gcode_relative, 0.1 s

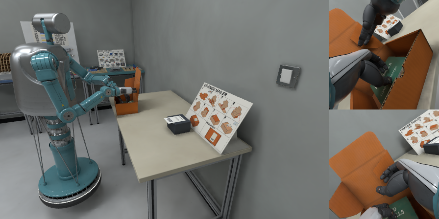R 552 -26 948, 49 83 -26, 86 -51 0, 23, tips 15 27 124, 21 66 125, 4 66 125. L 498 20 838, 23 -16 -96, -80 53 -28, 23, tips 15 -28 124, 21 -66 125, 4 -66 126. Base. Camera 342 -1381 1366, 31 87 -40, 94 -33 1

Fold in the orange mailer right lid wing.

T1 G91 G1 X0.0 Y0.0 Z0.0 A0.0 B0.0 C0.0 S23.9
T2 G91 G1 X0.0 Y0.0 Z0.0 A0.0 B0.0 C0.0 S30.3
